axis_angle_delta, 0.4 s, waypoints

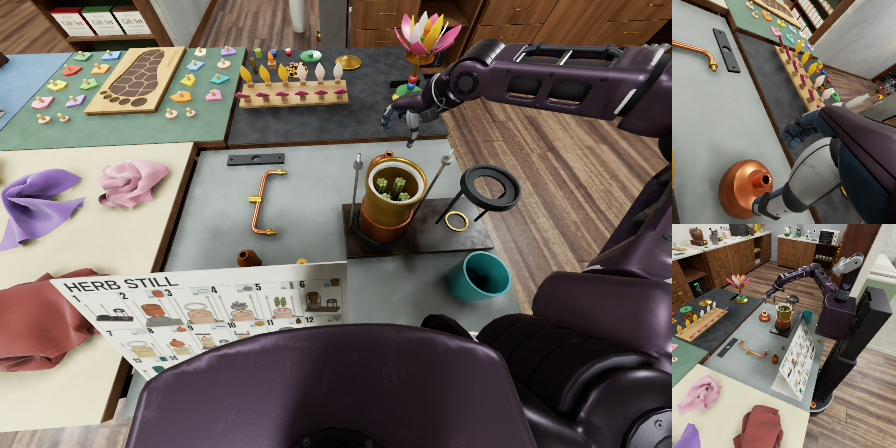R 544 -185 212, 1 0 -100, 83 56 1, 62, tips 13 2 105, 20 76 105, 5 77 105, -8 34 56, -18 33 50. Base. Camera 116 -7 580, 47 -3 -88, -7 -100 0

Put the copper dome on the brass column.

position: 6.0 -1.6 -9.6; rotation: -0.01 0.04 1.00 10.1; gripper: 6.3; thumb: 0.0 0.0 0.0; index: 0.0 0.0 0.1; middle: 0.0 -0.1 0.0; little: 0.0 0.0 0.0
base: 0.0 0.0 0.0
